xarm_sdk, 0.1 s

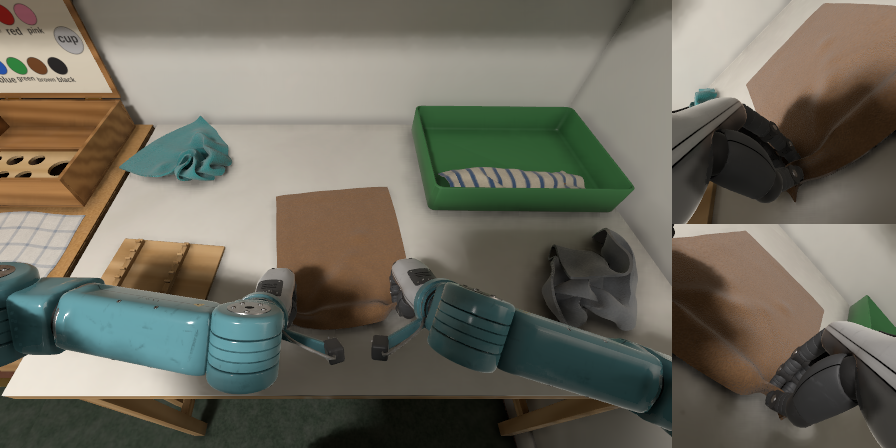R 395 -107 16, 3 0 -100, 100 9 3, 1, tips 16 41 122, 20 57 125, 4 57 124. L 379 80 16, 3 0 -100, -100 -9 -3, 0, tips 18 -41 122, 23 -56 125, 4 -54 123. Base. Head 0 52. Camera 166 0 519, 62 0 -78, 0 -100 0
right.set_servo_cartesian([395.4, -106.8, 16.2, 178.1, 0.0, 95.0])
right.set_gripper_position(11)
right.move_thumb(16.3, 40.7, 122.5)
right.move_index(20.3, 57.3, 124.9)
right.move_middle(4.3, 56.7, 124.3)
left.set_servo_cartesian([379.3, 80.0, 15.9, -178.3, -0.2, -84.9])
left.set_gripper_position(0)
left.move_thumb(17.6, -41.0, 122.5)
left.move_index(23.1, -56.1, 124.7)
left.move_middle(4.4, -54.0, 123.1)
base.move(0.0, 0.0, 0.0)
head.move(0.0, 51.6)

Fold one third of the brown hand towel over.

right.set_servo_cartesian([395.6, -106.8, 18.7, 179.1, -0.1, 95.0])
right.set_gripper_position(0)
right.move_thumb(18.2, 60.8, 113.4)
right.move_index(19.8, 41.7, 118.6)
right.move_middle(4.3, 50.6, 121.9)
left.set_servo_cartesian([379.6, 79.0, 17.9, -179.2, -0.1, -85.2])
left.move_thumb(18.3, -61.2, 113.3)
left.move_index(20.4, -40.6, 117.7)
left.move_middle(4.3, -50.3, 121.1)
base.move(0.1, 0.0, 0.0)
